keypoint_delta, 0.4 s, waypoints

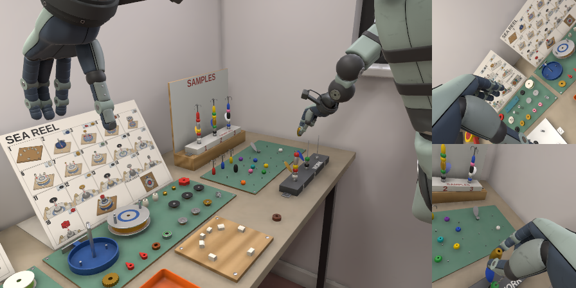R 264 350 1007, -43 90 5, 9 -1 100, 4, tips 12 27 105, 13 49 106, 6 38 54, -8 35 49. L -152 95 348, 1 100 -1, 81 -1 -59, 81, tips 13 10 103, 18 -89 104, 3 -89 105, -11 -90 102. Base. Camera 1294, -1 36 93, 100 3 0

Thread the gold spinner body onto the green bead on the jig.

R532505502502501504502501495t501509497i501491497m500500500r500500500 L500500500 B500500500
